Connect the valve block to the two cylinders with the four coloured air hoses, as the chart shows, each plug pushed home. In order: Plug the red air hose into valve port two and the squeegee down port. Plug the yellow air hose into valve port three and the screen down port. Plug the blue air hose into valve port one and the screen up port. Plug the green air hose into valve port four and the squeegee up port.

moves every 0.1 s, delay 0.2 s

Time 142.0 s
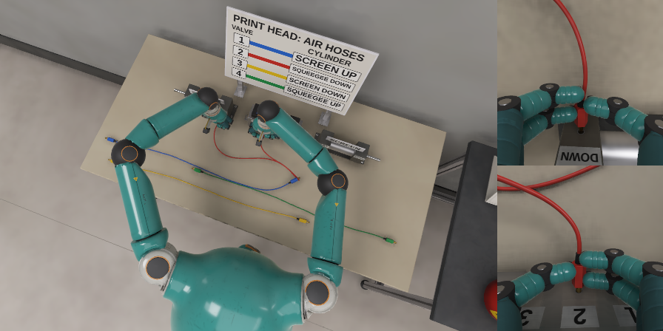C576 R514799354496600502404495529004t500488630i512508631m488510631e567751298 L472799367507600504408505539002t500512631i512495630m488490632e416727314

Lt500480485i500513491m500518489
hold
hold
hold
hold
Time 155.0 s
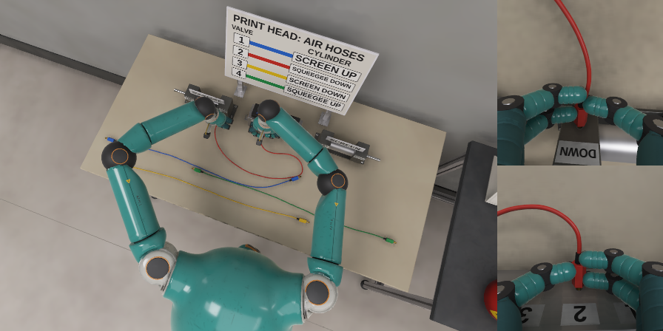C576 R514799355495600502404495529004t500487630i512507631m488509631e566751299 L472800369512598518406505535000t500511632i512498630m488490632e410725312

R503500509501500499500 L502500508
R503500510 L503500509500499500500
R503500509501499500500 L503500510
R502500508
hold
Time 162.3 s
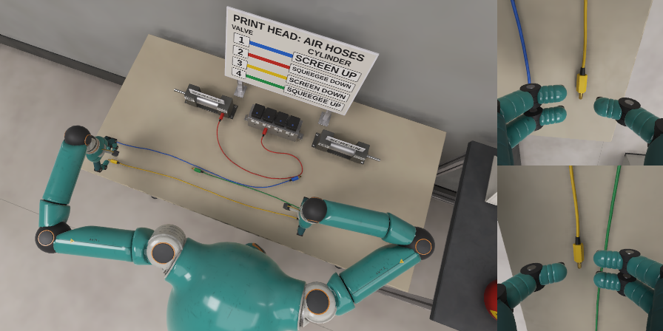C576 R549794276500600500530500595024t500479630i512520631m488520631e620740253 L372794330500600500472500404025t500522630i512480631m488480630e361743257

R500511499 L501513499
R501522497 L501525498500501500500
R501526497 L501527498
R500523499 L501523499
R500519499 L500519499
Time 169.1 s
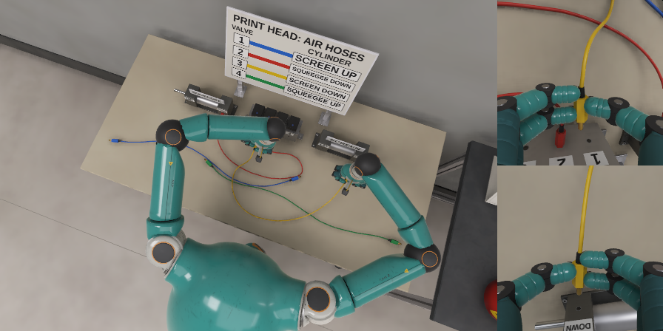C576 R589790310501600502412500547004t500488630i512508631m488510631e625743244 L509792341476597507407475529004t500512630i512492631m488490631e448719326

R517513514500487500500 L521512507500506500500
R514516516500492500500 L515515512500503500500
R509516515500496500500 L509515513
R505512511 L505512511
R502507506 L502507507
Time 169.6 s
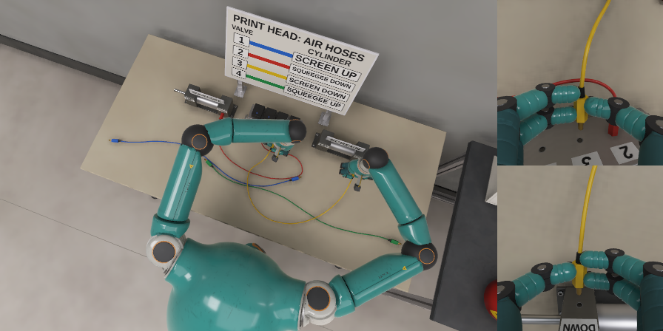C576 R597797317500600502404500528004t500488630i512508631m488510631e625747245 L523798344476597509412474540004t500512630i512492631m488490631e465725324

hold
R500500500
hold
R500500501
R501499504499500500500 L501499503500499500500
R502499508497500501500 L502499506500498500500
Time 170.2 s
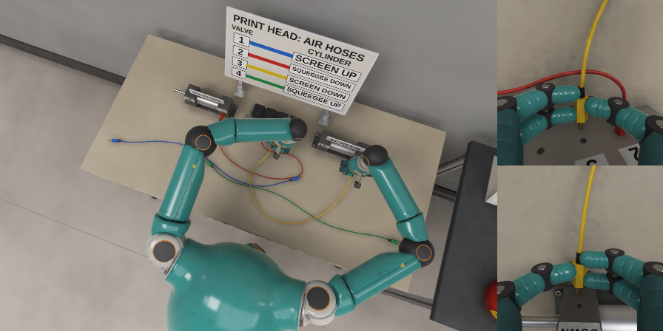C576 R598800319500600502404500528004t500488630i512508631m488510631e624749247 L524800346476597509412474540004t500512630i512492631m488490631e467728324

R503499510 L502500508499497500500
R503500510499500500500 L502500509
R503500508 L503499509
R503500507 L503499507
L502500504
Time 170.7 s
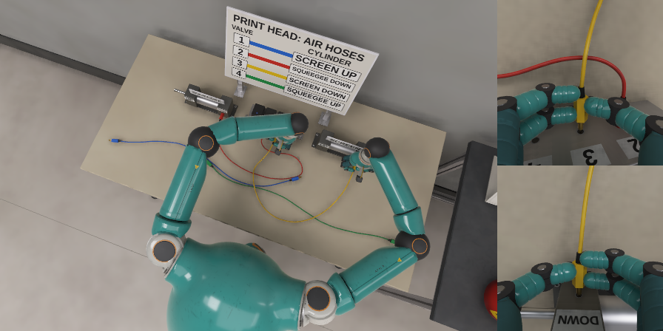C576 R599800323500600499404500528004t500488630i512508631m488510631e622749252 L525800350476597508411474537004t500512630i512492631m488490631e469729324

R501500503 L501500502501500500500
R501500502
hold
L501500502
R501500503 L501500503
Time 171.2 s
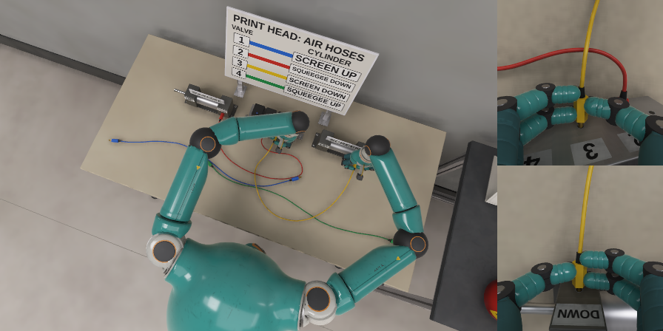C576 R600800324500600499404500527004t500488630i512508631m488510631e621749253 L525800351475597508411474537004t500512630i512492631m488490631e470730324

R502500505 L502500505
R502500506 L503500506
R503500507501501500500 L503500506
R503500508 L503500507
R503500509502500499500 L503500508
R503501509 L504500509501500499500
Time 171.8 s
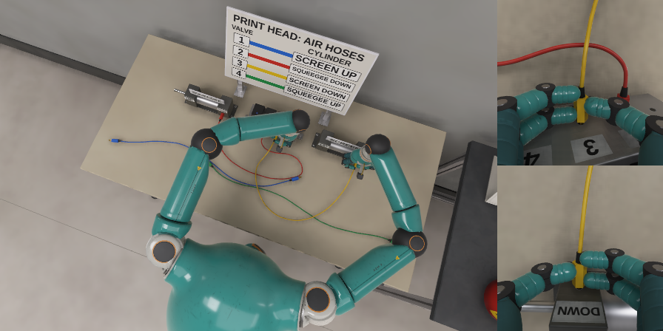C576 R600800325500600499404500528004t500488630i512508631m488510631e620750254 L526800352475597508411474537004t500512630i512492631m488490631e471731324

R503500508 L503500509
R504500509
L503500508501500500500
hold
hold
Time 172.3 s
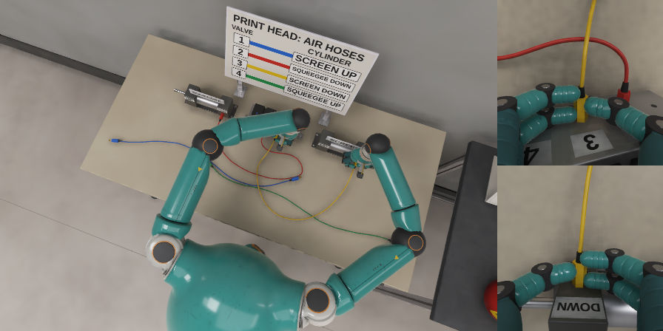C576 R600800326500600500404500528004t500488630i512508631m488510631e620750255 L526800353476597508411474537004t500512630i512492631m488490631e472732324

R503500507 L502500506
R502500505 L502500505
R502500503 L501500503
R501500502 L501500502e499495499
R500500501 L500500501
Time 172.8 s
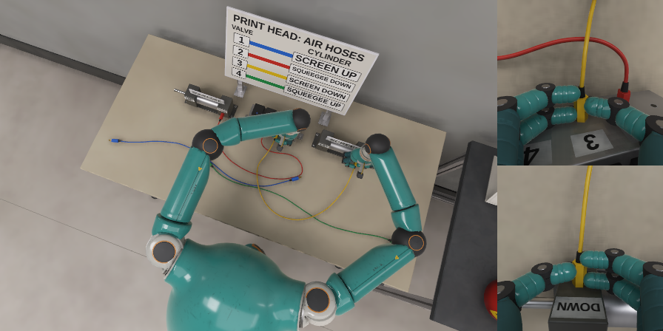C576 R600800326500600500404500528004t500488630i512508631m488510631e620750255 L526800353475597509411474537004t500512630i512492631m488490631e472731324

R500500499 L500500500
hold
hold
hold
L500500499
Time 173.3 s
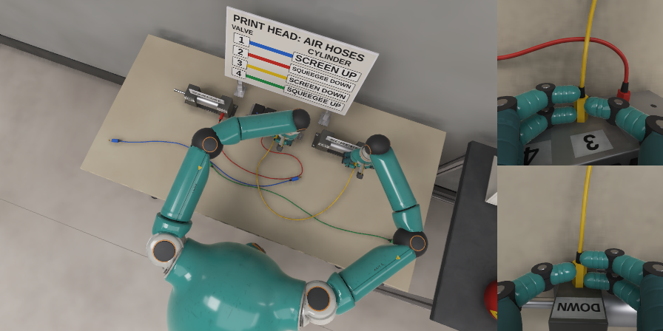C576 R600800326500600501404500528004t500488630i512508631m488510631e621749254 L526800353476597509411474537004t500512630i512492631m488490631e472730324

Rt500516488i500487491m500486491 Lt500491495i500508496m500509495
Rt500507495i500497496m500495496 Lt500499500i500501500m500501500
Rt500495499i500508499m500506499 Lt500502500i500499500m500499500
Rt500491500i500512500m500510500 Lt500503500i500497500m500497500
Rt500490500i500512500m500510500 Lt500504500i500496500m500496500
Ri500507500 Lt500508501i500490500m500492500
Rt500498500i500502500m500502500 Lt500508499i500490499m500492499
Lt500504499
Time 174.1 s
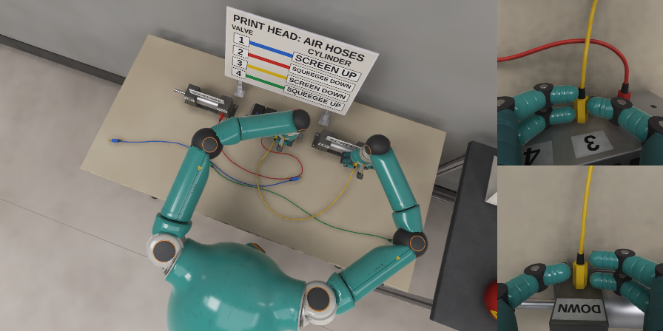C576 R600800326500600500404500528020t500481629i512518630m488518631e621749254 L526800353476597509411474537010t500516630i512490631m488488631e472730323

Li500497500
Lt500499500
hold
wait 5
R499495499 L500495499
R498486497 L501486496
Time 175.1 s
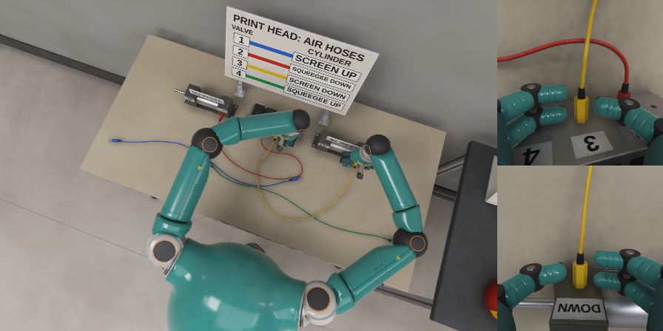C576 R600800326500600501404500528025t500478629i512520630m488520630e621749254 L526800353476597509411474537024t500521630i512480631m488480631e471730323

R493478492500502500500e502487495 L494479492499497497500
R485475486500505500500 L481476488498493493500
R476475481500508500500 L467475486498489489500
R469476479500511500500 L455475484497485487500e428478505
R465481481499514500500 L446478486496481488500e422483499
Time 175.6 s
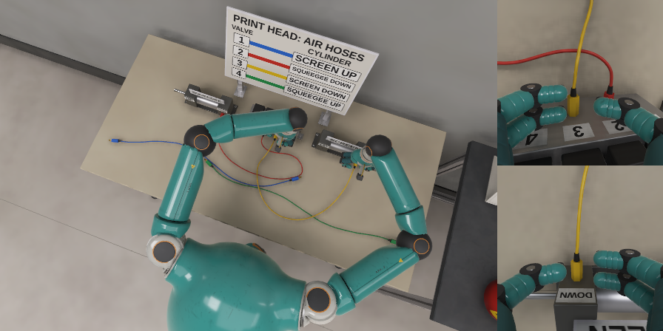C576 R597791322500600501405500531025t500478629i512520630m488520630e621745252 L523792350480598507408479533024t500521630i512480631m488480631e464724325

R463487486499517501500 L440484490497479490500e423490493
R466494491499517501500 L437493496498479494500e429496488
R475498497500513500500 L437498502499479498500e438500484
R486501499500508500500 L437501505499479500500e443504481
R494501500 L437502505499479500500e447506478
